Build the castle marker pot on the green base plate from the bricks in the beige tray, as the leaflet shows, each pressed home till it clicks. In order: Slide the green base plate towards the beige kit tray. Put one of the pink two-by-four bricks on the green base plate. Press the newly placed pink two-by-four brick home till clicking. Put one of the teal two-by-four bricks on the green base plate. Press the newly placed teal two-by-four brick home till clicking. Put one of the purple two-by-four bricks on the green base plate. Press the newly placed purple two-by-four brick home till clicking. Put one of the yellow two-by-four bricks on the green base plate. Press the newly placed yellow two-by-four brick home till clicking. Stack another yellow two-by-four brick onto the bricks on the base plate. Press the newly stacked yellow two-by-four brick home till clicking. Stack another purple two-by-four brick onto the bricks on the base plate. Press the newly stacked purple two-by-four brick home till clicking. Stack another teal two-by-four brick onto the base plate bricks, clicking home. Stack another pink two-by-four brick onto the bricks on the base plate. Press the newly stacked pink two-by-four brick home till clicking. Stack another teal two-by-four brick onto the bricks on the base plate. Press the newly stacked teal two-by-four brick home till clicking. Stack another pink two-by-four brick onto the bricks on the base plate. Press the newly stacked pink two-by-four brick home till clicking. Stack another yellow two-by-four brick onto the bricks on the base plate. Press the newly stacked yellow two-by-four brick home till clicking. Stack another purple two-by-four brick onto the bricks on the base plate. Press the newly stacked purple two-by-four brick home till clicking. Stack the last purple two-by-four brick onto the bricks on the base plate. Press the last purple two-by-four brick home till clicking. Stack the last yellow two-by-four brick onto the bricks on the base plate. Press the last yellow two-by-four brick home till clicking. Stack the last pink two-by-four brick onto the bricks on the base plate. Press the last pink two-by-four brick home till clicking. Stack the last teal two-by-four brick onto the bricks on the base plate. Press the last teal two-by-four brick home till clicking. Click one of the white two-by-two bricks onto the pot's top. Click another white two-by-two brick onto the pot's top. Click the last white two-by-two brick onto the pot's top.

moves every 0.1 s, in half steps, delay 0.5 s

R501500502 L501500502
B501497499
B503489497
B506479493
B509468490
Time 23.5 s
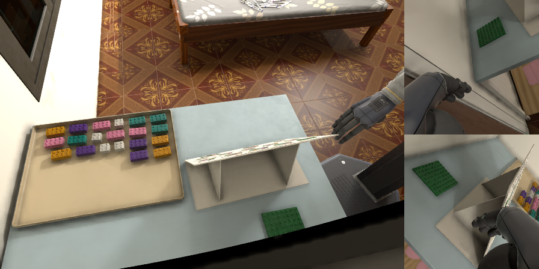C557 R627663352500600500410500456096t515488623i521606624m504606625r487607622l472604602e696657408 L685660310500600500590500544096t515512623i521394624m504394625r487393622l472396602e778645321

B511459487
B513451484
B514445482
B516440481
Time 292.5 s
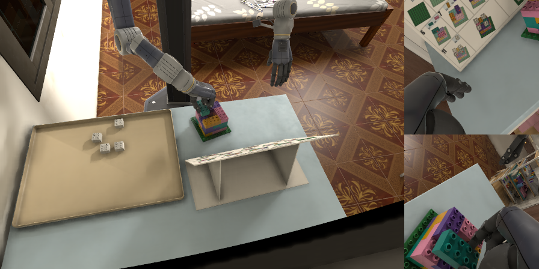C557 R508683391509598481591500541014t515527624i515567625m507545563r490543556l478542551e438653446 L578681437500600500498500600096t515512623i521394624m504394625r488393622l472396602e595576517

R497514500504500502500
R497518500
R498516501
R501516502
R503514500
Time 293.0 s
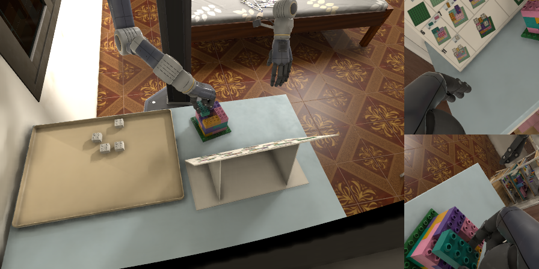C557 R508684391509598481591500540014t515527624i515567625m507545563r490543556l478542551e437653446 L578681437500600500498500600096t515512623i521394624m504394625r488393622l472396602e596576517

R501510502
R498508501
R498508501
R498506501
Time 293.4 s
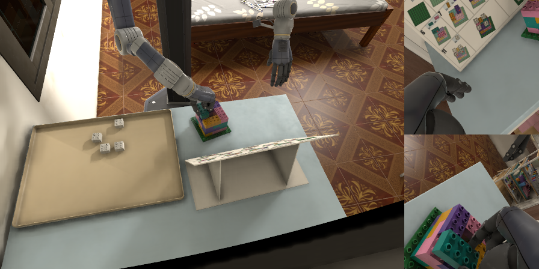C557 R508688391508598483591500540014t515527624i515567625m507545563r490543556l478542551e438653446 L578681437500600501498499600096t515512623i521394624m504394625r488393622l472396602e596576517

R498510501
R497516503
R497522503
R497530503
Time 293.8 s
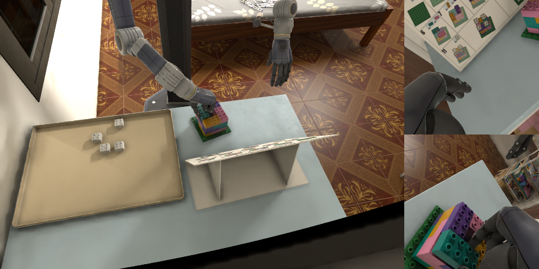C557 R509690391508598483591500540014t515527624i515567625m507545563r490543556l478542551e438653446 L578681437500600500498500600096t515512623i521394624m504394625r488393622l472396602e596576517

R497530503
R497526503
R497518503
R497512503
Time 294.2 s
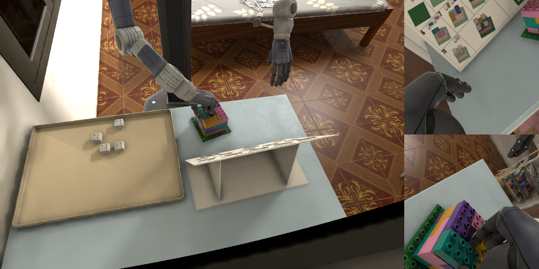C557 R509692391508598482591499540014t515527624i515567625m507545563r490543556l478542551e438653446 L578681437500600500498500600096t515512623i521394624m504394625r488393622l472396602e596576517

R497508503
R497506503
R497504503
hold
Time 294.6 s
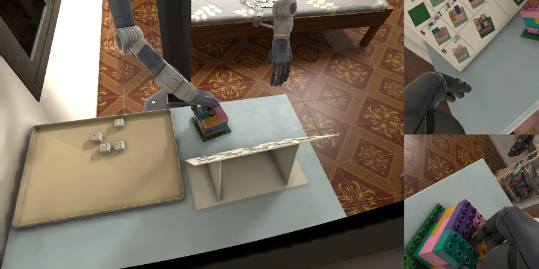C557 R509692391509598482592499540014t515527624i515566625m507545563r490543556l478542551e438653446 L578681437500600500498500600096t515512623i521394624m504394625r488393622l472396602e596576517

hold
Rt502518495i503483495
Rt499500500i500499500
Rt500498500i500501500
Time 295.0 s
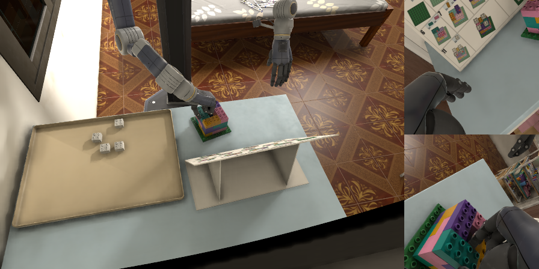C557 R509692391508598483591500540014t515527624i515567625m507545563r490543556l478542551e438653446 L578681437500600500498500600096t515512623i521394624m504394625r488393622l472396602e596576517

Rt500497500i500503500
Rt500497500i500503500
Rt500495500i500505500m500499503r500499502l500499501
Rt500496500m500499507r500497503l501497503
Rt500498500i500502500m500498507r500499505l501498505
R497484503m499499507r500499503
R498460501t500501500m499500505r500500502l500500502
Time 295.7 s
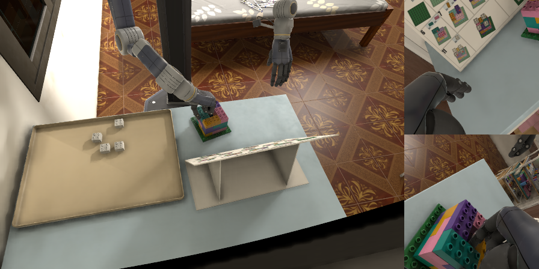C557 R509693391508598483591500540018t515524624i515569625m507545563r490543556l478542551e438653446 L578681437500600500498500600096t515512623i521394624m504394625r488393622l472396602e596576517

R501454502506508498500m500500502r500501504l500500502
R506470501515520496500m500501502r500500504
R507488502520528496500
R507494502520532496500l500500502
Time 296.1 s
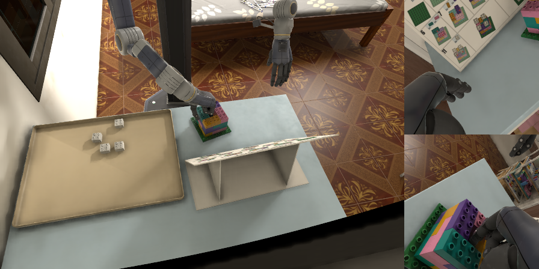C557 R509693391508598483591500540024t515520624i514574626m507544569r490541559l479539554e438653446 L578681437500600500498500600096t515512623i521394624m504394625r488393622l472396602e596576517

R508496504522532495500m500500501r500499501
R508496501522532495500r500499501
R507500502522532495500l501500501
R504502502522532495500r500500501
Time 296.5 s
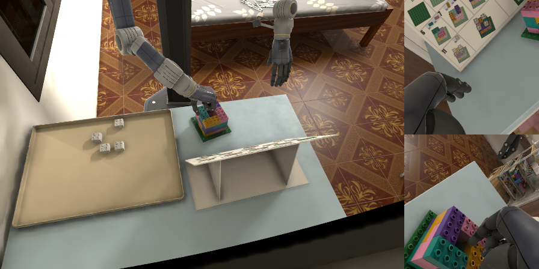C557 R510686391508599487594496534023t515521624i515574626m506543573r490541563l478539557e438652445 L578681437500600500498500600096t515512623i521394624m504394625r488393622l472396602e596576517

R504504502522530495500
R504506502520530496500
R503508503516524497500
R501512502
